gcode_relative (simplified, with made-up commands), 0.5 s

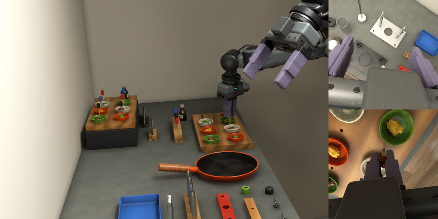R 326 -412 75, 5 -9 -99, -87 -50 0, 12. L 462 383 420, 67 22 -71, 31 -95 0, 94. Base. Camera 792 1320 673, -12 -95 -30, -99 15 -7

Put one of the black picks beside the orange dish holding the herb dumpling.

T1 G91 G1 X0.0 Y0.0 Z0.0 A0.0 B0.0 C0.0 S23.0
